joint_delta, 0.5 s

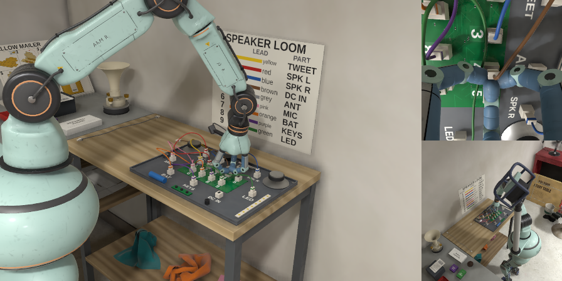R joints 28 46 97 23 36 -21, 463 -206 24, 5 18 -98, 90 -44 -3, 0, tips 0 -12 133, 6 9 132, -1 0 126. Torso joints 306. Base. Camera -412 -901 603, 69 61 -39, 67 -74 2

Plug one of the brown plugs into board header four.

R500504499500497500500t500511492i489490490m503498498 B500500500
